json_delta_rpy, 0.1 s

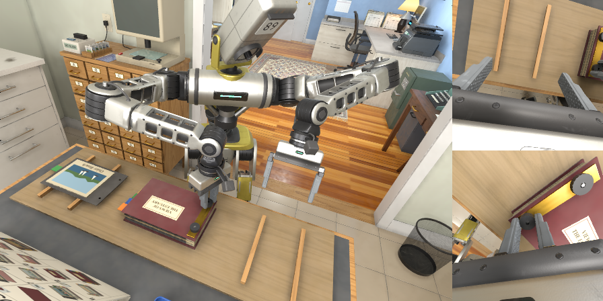R 412 -68 74, 0 0 -100, 67 -74 0, 25. L 456 134 168, 39 -18 -90, -42 -91 0, 110. Base. Camera 912 -96 626, -80 10 -59, 6 99 9

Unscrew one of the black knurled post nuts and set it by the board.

{"right": {"position": {"x": 0.2, "y": -0.4, "z": 4.6}, "grip": 0.00}}
